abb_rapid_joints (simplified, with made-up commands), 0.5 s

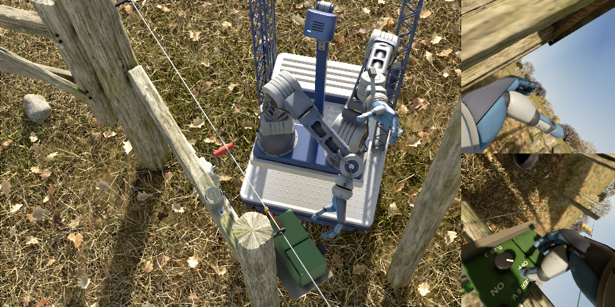R joints -19 11 36 100 -73 60 7, 636 119 924, 58 -71 -40, 65 70 -29, 47, tips 13 10 104, 17 69 105, 3 70 105, -10 70 102. L joints -17 -34 -13 98 83 -20 3, 493 225 1357, 83 -33 45, -33 -94 -8, 81, tips 13 10 103, 18 -89 104, 3 -89 105, -11 -90 102. Torso joints 224. Camera 1373 213 2888, -42 -20 -89, -27 96 -9
T_ROB_R: MoveAbsJ [-18.6,11.1,36.1,100.2,-72.9,60.3,7.0], v10, fine, tool0;
T_ROB_R: g_MoveTo 47.2;
T_ROB_R: Set_thumb [12.8,9.7,104.4];
T_ROB_R: Set_index [17.4,69.3,105.1];
T_ROB_R: Set_middle [3.3,69.7,104.9];
T_ROB_R: Set_ring [-10.4,69.9,101.8];
T_ROB_L: MoveAbsJ [-16.5,-34.5,-12.9,97.7,82.7,-19.5,3.3], v10, fine, tool0;
T_ROB_L: g_MoveTo 80.6;
T_ROB_L: Set_thumb [12.6,10.3,103.3];
T_ROB_L: Set_index [17.8,-89.0,104.3];
T_ROB_L: Set_middle [3.4,-89.5,105.3];
T_ROB_L: Set_ring [-10.6,-90.1,102.1];
Set_torso [223.8];

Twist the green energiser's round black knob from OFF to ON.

T_ROB_R: MoveAbsJ [-20.0,11.8,35.2,109.0,-78.4,64.1,3.0], v100, fine, tool0;
T_ROB_R: g_MoveTo 48.4;
T_ROB_R: Set_thumb [12.9,8.8,104.4];
T_ROB_R: Set_index [17.4,69.7,105.1];
T_ROB_R: Set_middle [3.3,70.0,104.9];
T_ROB_R: Set_ring [-10.5,69.7,101.8];
